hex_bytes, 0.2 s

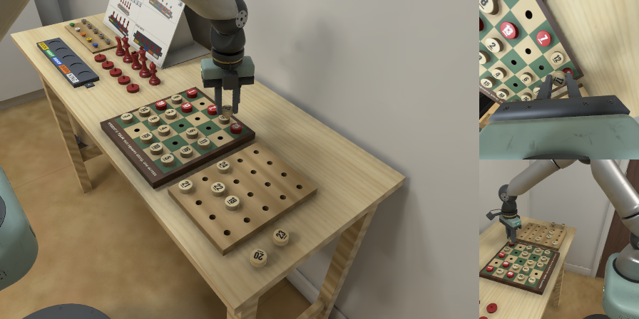R -11 507 729, 1 100 0, 98 -1 19, 27. Camera 588, 2 68 74, 100 -4 0

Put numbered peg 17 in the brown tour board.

8227477FC81480E3DBFF9
